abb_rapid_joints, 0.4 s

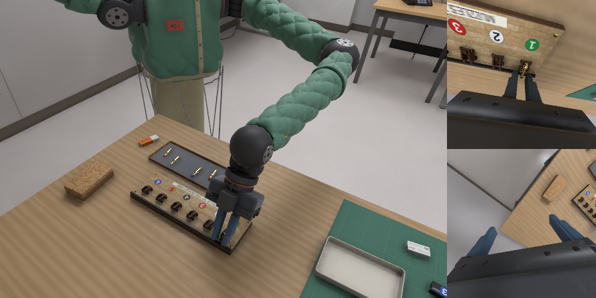R joints -20 120 22 100 117 -85 20, 691 -568 299, 0 0 -100, 0 100 0, 110. L joints 84 17 -88 75 80 -59 8, 962 -130 33, 31 -39 -87, 79 61 1, 16. Torso joints 538. Camera 1333 -269 602, -73 27 -63, 32 95 3
T_ROB_R: MoveAbsJ [-19.9,120.1,22.5,100.1,117.5,-84.6,20.0], vmax, fine, tool0;
T_ROB_R: g_MoveTo 110.0;
T_ROB_L: MoveAbsJ [84.3,16.6,-88.1,75.4,80.1,-58.8,7.5], vmax, fine, tool0;
T_ROB_L: g_MoveTo 15.7;
Set_torso [537.7];

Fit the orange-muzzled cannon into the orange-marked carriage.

T_ROB_R: MoveAbsJ [-19.9,120.1,22.5,100.2,117.4,-84.7,20.0], vmax, fine, tool0;
T_ROB_L: MoveAbsJ [84.8,17.8,-87.6,77.3,80.3,-59.6,8.3], vmax, fine, tool0;
